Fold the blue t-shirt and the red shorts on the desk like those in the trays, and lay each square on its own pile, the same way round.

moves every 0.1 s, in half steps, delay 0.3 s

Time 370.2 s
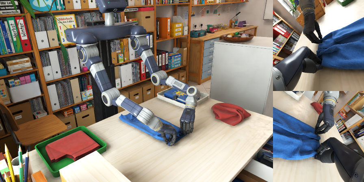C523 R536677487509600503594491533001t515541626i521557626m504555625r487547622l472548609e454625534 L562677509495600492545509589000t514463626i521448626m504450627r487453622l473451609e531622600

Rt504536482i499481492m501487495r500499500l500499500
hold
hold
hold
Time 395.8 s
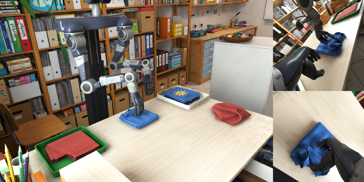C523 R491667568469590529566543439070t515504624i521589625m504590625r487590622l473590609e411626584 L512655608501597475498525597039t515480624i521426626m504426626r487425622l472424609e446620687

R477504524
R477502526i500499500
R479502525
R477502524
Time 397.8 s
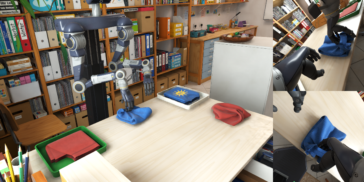C523 R475668586469590529566543439070t515504624i521589625m504590625r487590622l473590609e394628595 L512655608501597475498525597039t515480624i521426626m504426626r487425622l472424609e446620687

hold
R498500501t500501500i500499500m500499500l499500500
R498494501t500509500i500490500m500491500r500492500l500492500
R499484498t500512500i500487500m500488500r500489500l500489500
R501474497499500498500t500511500i500488500m500488500r500489500l500491499
R503468496498500496500t500503500i500499500m500499500r500493500
R503464494495498496500t501513498i500494499m500497499r500493500l500497500
R501464488494496494500t500503500i500498500m500497500r500497500l500499500
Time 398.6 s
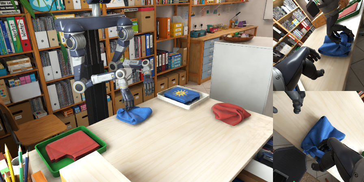C523 R475666585469591529566543439054t515512624i521581625m504582626r487583622l473581610e394628594 L512655608501597475498525597039t515480624i521426626m504426626r487425622l472424609e446620687

R498464483491492491500t500505499i500495499m500496499r500495499l500496500
R490466478488488486500t501515497i500490499m500493499r500494499l500494500
R485472476486484483500t500498500i500501500m500499500r500501500l500501500
R479480477486484483500t499493501i500504501
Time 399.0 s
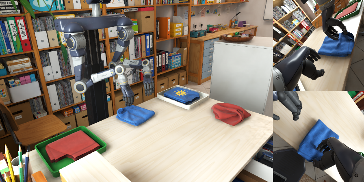C523 R476658583472592526569538438037t516523624i521574625m504576625r487574622l472577609e396628593 L512655608501597475498525597039t515480624i521426626m504426626r487425622l472424609e446620687

R474490477486484483500
R472500481489484483500
R467504481490484485500
R465504478490484485500
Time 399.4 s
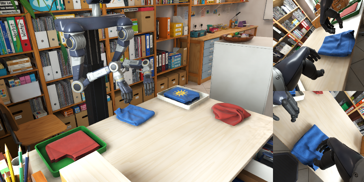C523 R474652577481597515579524443034t515523624i521572625m504573625r487573622l472576609e390628598 L512655608501597475498525597039t515480624i521426626m504426626r487425622l472424609e446620687

R463502477492486486500
R463502477492486486500
R469504480494488489500
R477504487496492493500
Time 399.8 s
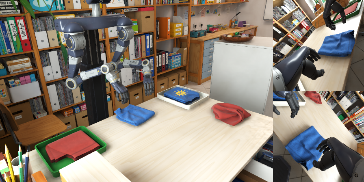C523 R468651572491600505587510452039t515519624i521574625m504574625r487574622l472577609e378625608 L512655608501597475498525597039t515480624i521426626m504426626r487425622l472424609e446620687

R488504495
R496504500499498498500
hold
hold
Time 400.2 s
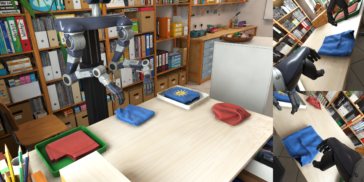C523 R462651567499600501591501459039t515519624i521574625m504574625r487574622l472577609e371621616 L512655608501597475498525597039t515480624i521426626m504426626r487425622l472424609e446621687

hold
hold
hold
R497504506
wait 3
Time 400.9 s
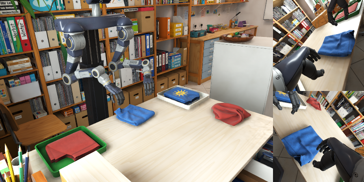C523 R462651566500600500592500460039t515519624i521574625m504574625r487574622l472577609e371621617 L512655608501597475498525597039t515480624i521426626m504426626r487425622l472424609e446621687

B498500500
B495500500
B494500500
hold
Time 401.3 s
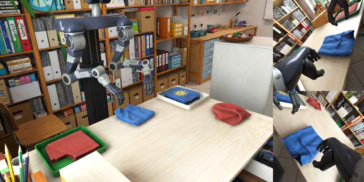C523 R462651567500600500592500460039t515519624i521574625m504574625r487574622l472577609e370621617 L512655608501597475498525597039t515480624i521426626m504426626r487425622l472424609e446621687

hold
B499500500
B497500500
B496500500
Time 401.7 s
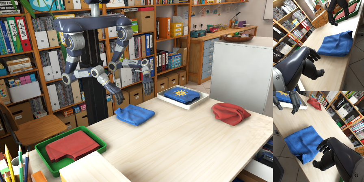C523 R460651568500600500592500460039t515519624i521574625m504574625r487574622l472577609e369620618 L511655609501597475498525597039t515480624i521426626m504426626r487425622l472424609e445620688

B495500500
B494500500
B493500500
B493500500
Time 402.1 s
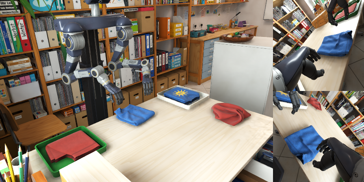C523 R460651569500600500592500460039t515519624i521574625m504574625r487574622l472577609e368621619 L510655610501597476498525597039t515480624i521426626m504426626r487425622l472424609e444621689

B492500500
B492500500
B491500500
B490500501
